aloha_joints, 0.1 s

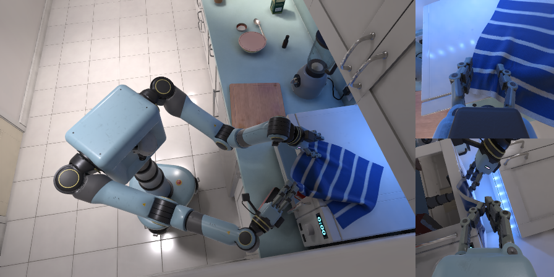R joints 73 -19 39 -95 66 -151, 671 181 336, 11 98 17, 17 -19 97, 2. L joints 69 5 85 -23 -104 5, 684 381 308, 63 46 -63, 47 -87 -16, 50. Torso joints 408. Camera 592 -164 1147, -28 36 -89, 81 59 -2
[1.209, 0.087, 1.477, -0.409, -1.810, 0.083, 0.48, 1.277, -0.332, 0.679, -1.652, 1.148, -2.643, 0.02, 0.408]

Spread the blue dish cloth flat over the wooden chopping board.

[1.203, 0.100, 1.471, -0.400, -1.809, 0.077, 0.48, 1.280, -0.332, 0.671, -1.650, 1.147, -2.647, 0.01, 0.408]
